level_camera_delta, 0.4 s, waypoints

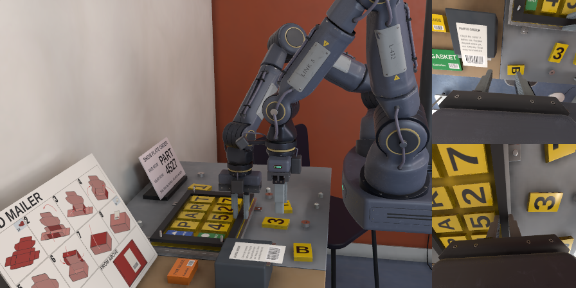R 48 575 1267, 0 100 0, 97 0 -23, 18. L 133 457 1059, 0 100 0, 23 0 97, 51. Base. Camera 1413, -1 28 96, 100 4 0

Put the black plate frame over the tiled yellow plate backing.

R500508500500500500482 L500500500500500500500 B500500500
